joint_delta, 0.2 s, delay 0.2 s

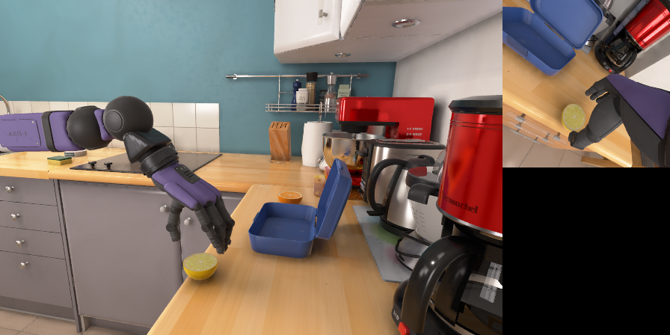R joints -20 3 100 3 -65 -1, 466 173 975, 0 0 -100, 95 30 0, 79, tips 15 0 122, 21 95 121, 4 95 123, -12 95 120, -28 94 102. Torso joints 473. Base. Camera 783 -178 1210, -51 83 -22, 85 52 1

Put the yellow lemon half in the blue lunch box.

R503500438491562506495t500503500i500498501m500498500r500498500l500498501
